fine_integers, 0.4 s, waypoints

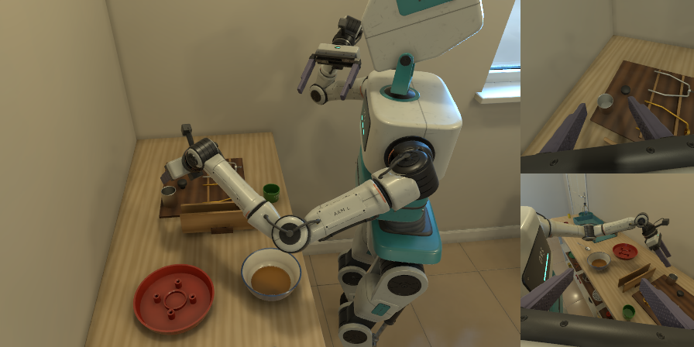R 271 -118 393, 28 82 -50, 92 -38 -10, 128. L 688 77 180, 52 -50 -70, -69 -73 1, 80. Base. Camera 289 1005 930, 12 -78 -61, -99 -15 0
27125,-11820,39276,-19309,-12184,-10327,12800,68818,7726,17987,24611,-9715,10363,8012,0,0,0

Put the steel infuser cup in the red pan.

27114,-11818,39283,-19295,-12184,-10322,12800,73646,4460,7829,25693,-9048,9866,8012,-1,1,-3
